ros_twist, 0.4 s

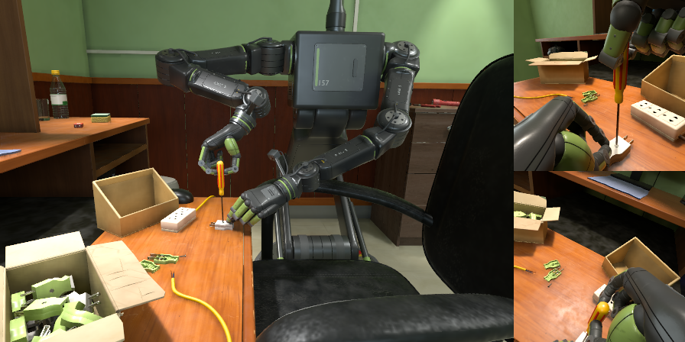R 394 -362 136, 35 4 -93, 13 -99 1, 6, tips 19 29 107, 20 56 108, 7 44 64, -10 43 57, -22 41 52. L 404 -331 28, -14 -67 -73, -80 51 -31, 0, tips 18 -37 120, 19 -49 124, 6 -45 63, -10 -43 56, -22 -42 51. Camera 1155 -299 342, -97 4 -24, 4 100 1

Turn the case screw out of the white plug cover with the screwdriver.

right_twist: {linear: {x: 0.005, y: 0.000, z: -0.003}, angular: {x: 0.00, y: 0.01, z: 0.34}}
right_gripper: {position: 0.000}
right_thumb: {thumb_x: 0.000, thumb_y: 0.000, thumb_z: 0.000}
right_index: {index_x: 0.000, index_y: 0.000, index_z: 0.000}
right_middle: {middle_x: 0.000, middle_y: 0.001, middle_z: -0.002}
right_ring: {ring_x: 0.000, ring_y: 0.000, ring_z: 0.000}
right_little: {little_x: 0.000, little_y: 0.002, little_z: -0.002}
left_twist: {linear: {x: -0.001, y: 0.000, z: 0.000}, angular: {x: 0.00, y: 0.00, z: 0.00}}
left_gripper: {position: 0.000}
left_thumb: {thumb_x: 0.000, thumb_y: 0.000, thumb_z: 0.000}
left_index: {index_x: 0.000, index_y: 0.000, index_z: 0.000}
left_middle: {middle_x: 0.000, middle_y: 0.000, middle_z: 0.000}
left_ring: {ring_x: 0.000, ring_y: 0.000, ring_z: 0.000}
left_little: {little_x: 0.000, little_y: 0.000, little_z: 0.000}
